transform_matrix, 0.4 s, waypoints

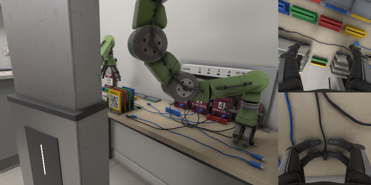R 347 -501 -3, 0 -2 -100, 95 -30 0, 15, tips 18 -15 130, 18 16 130, -18 16 131, -18 -16 131. L 559 341 143, 2 1 -100, 1 -100 -1, 126, tips 18 74 147, 18 -74 147, -18 -74 147, -18 74 147. Base. Camera -404 -408 367, 85 45 -26, 47 -88 2
right matrix: 0.302 0.953 -0.002 0.347 0.953 -0.302 -0.016 -0.501 -0.015 0.003 -1.000 -0.003; gripper: 0.015; thumb: 0.018 -0.015 0.130; index: 0.018 0.016 0.130; middle: -0.018 0.016 0.131; ring: -0.018 -0.016 0.131
left matrix: 1.000 0.013 0.022 0.559 0.013 -1.000 0.010 0.341 0.022 -0.010 -1.000 0.143; gripper: 0.126; thumb: 0.018 0.074 0.147; index: 0.018 -0.074 0.147; middle: -0.018 -0.074 0.147; ring: -0.018 0.074 0.147
base: 0.000 0.000 0.000

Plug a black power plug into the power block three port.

right matrix: 0.302 0.953 -0.003 0.347 0.953 -0.302 -0.015 -0.501 -0.016 0.002 -1.000 -0.004; gripper: 0.005; thumb: 0.018 -0.011 0.130; index: 0.018 0.009 0.130; middle: -0.018 0.012 0.131; ring: -0.018 -0.011 0.131
left matrix: 1.000 0.013 0.026 0.560 0.013 -1.000 0.011 0.341 0.026 -0.010 -1.000 0.143
base: 0.000 0.000 -0.001
